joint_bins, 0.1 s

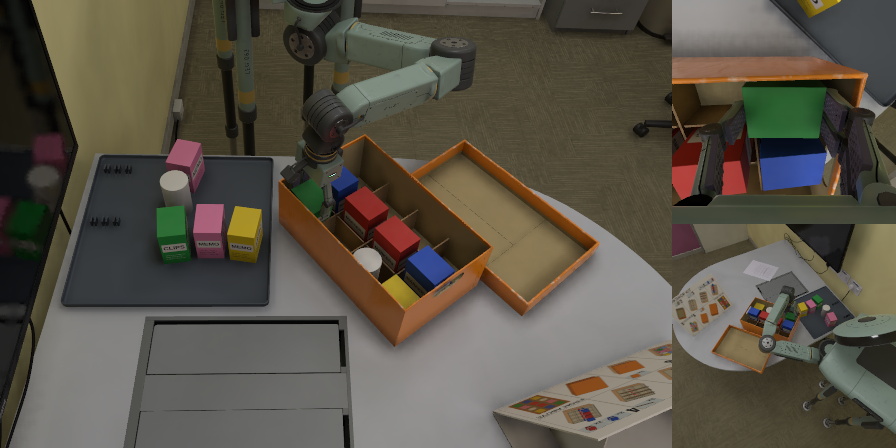R joints -40 102 76 111 67 97 -3, 618 -146 122, -11 -4 -99, -95 -29 12, 75. Torso joints 554. Base. Camera 1389 -469 1098, -55 28 -79, 37 93 6

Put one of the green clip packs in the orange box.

128 127 129 129 129 127 128 151 128 128 128 128
